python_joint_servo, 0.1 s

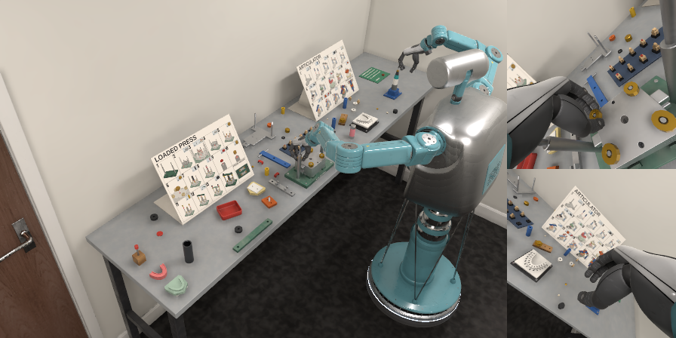R joints 133 81 -94 124 86 -85 43, 431 -350 297, 0 0 -100, 100 0 0, 29, tips 15 25 124, 23 69 125, 7 69 125. L joints 111 62 -116 107 58 -52 62, 552 325 89, 0 0 -100, -100 -6 0, 18, tips 18 -32 124, 23 -64 125, 6 -65 125. Torso joints 288. Base. Camera -367 1674 1388, 51 -57 -64, -75 -66 0
right.servo_j([2.326, 1.412, -1.644, 2.159, 1.508, -1.484, 0.750])
right.gripper.move(0.029)
right.move_thumb(0.015, 0.025, 0.124)
right.move_index(0.023, 0.069, 0.125)
right.move_middle(0.007, 0.069, 0.125)
left.servo_j([1.938, 1.086, -2.032, 1.867, 1.011, -0.907, 1.086])
left.gripper.move(0.018)
left.move_thumb(0.018, -0.032, 0.124)
left.move_index(0.023, -0.064, 0.125)
left.move_middle(0.006, -0.065, 0.125)
torso.move(0.288)
base.move(0.000, 0.000, 0.000)

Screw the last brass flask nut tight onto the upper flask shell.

right.servo_j([2.317, 1.415, -1.651, 2.164, 1.499, -1.474, 0.752])
left.servo_j([1.901, 0.966, -2.007, 1.869, 0.919, -1.217, 1.592])
left.gripper.move(0.020)
left.move_thumb(0.018, -0.031, 0.124)
left.move_index(0.024, -0.065, 0.125)
left.move_middle(0.006, -0.066, 0.125)
torso.move(0.292)
